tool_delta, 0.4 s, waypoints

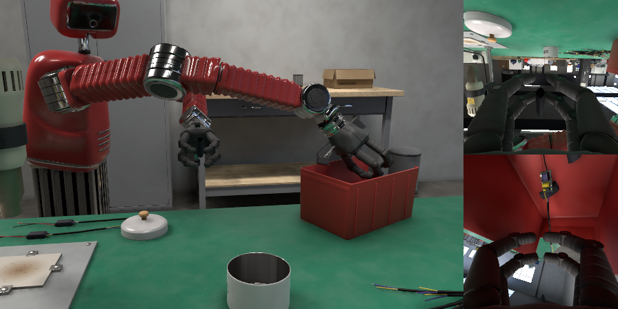R 347 260 881, 71 70 -8, -18 28 94, 9, tips 18 -13 130, 18 11 130, -18 12 130, -18 -12 130. L -77 228 918, 13 21 -97, 99 0 14, 17, tips 18 16 147, 18 -17 147, -18 -14 148, -18 14 147. Camera 366, 0 23 97, 100 0 0

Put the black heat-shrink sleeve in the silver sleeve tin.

R497499496500500500503t500500500i500502500m500502501r500498501 L500500500500500500499t500500500i500500500m500506498r500495498
